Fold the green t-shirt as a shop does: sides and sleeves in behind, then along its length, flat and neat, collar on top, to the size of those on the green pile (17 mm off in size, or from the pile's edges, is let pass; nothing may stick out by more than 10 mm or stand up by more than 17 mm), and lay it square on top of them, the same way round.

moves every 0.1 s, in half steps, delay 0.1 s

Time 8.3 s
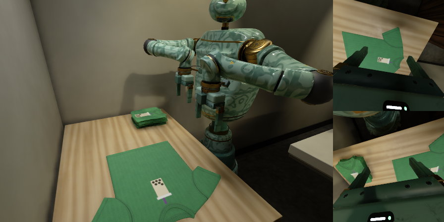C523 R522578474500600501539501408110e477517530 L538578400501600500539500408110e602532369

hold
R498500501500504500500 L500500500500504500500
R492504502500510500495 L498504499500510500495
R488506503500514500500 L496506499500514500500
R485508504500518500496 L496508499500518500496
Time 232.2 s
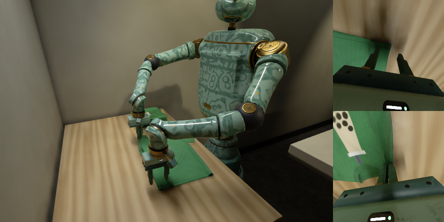C523 R463632464500600501407500464004e478539524 L492630381500600500407500464051e563559377

R500500500
R498504499498500501500 L502496499
R494510500 L506494498
R491512498 L508492498
R491512498501500502513 L508490498
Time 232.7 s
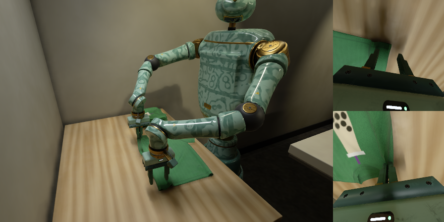C523 R463634464500600500407500464004e478540524 L493629381500600500407500464051e563558377

L509488496
R500502500498500501530 L511486495
R500496500 L512486497
R500492500500500500500 L512484497
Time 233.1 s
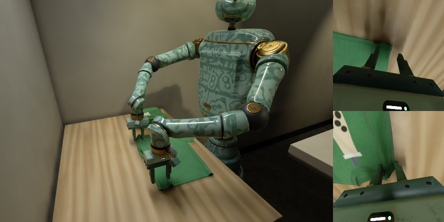C523 R462635463500600500407500464046e479541523 L494627380500600500407500464051e565558375

R502484499 L513482495
R504474499 L513482495
R506464500 L515482494
R510458497 L514482496499500498497
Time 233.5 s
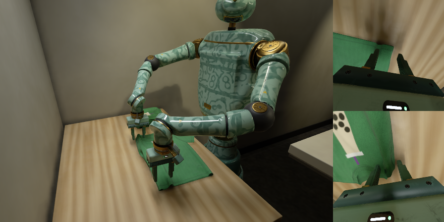C523 R462631463500600500407500464047e477538524 L497624379500600500407500464051e569556372

R515454496 L515482494
R525452493 L515482494
R537454490 L514484496
R544458487 L514484496
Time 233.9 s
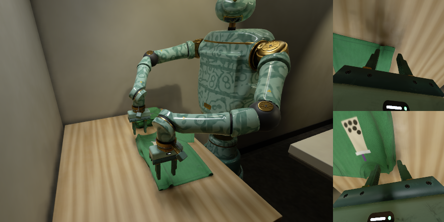C523 R465623462499600500407499464047e476533526 L500620378500600500407500464048e571554370

R552464484 L512484497
R558470483 L511486495
R560480482 L510488497
R555484482 L510490497
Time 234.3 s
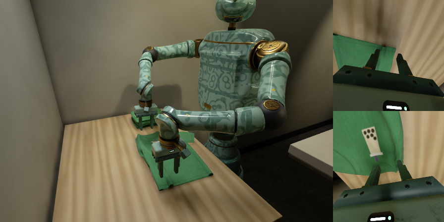C523 R475615459499600500407499464047e476528525 L502617377500600500407500464048e573553368

R548490485 L507492496
R539494490 L505492497
R523498494
hold
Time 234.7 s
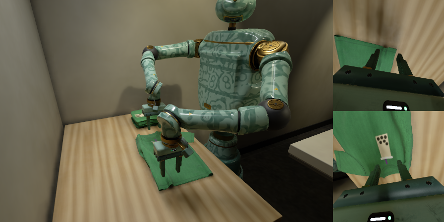C523 R486613456499600500407499463047e476527521 L503615377500600500407500464048e574552367

hold
hold
B497498500
B489492500
B478484500
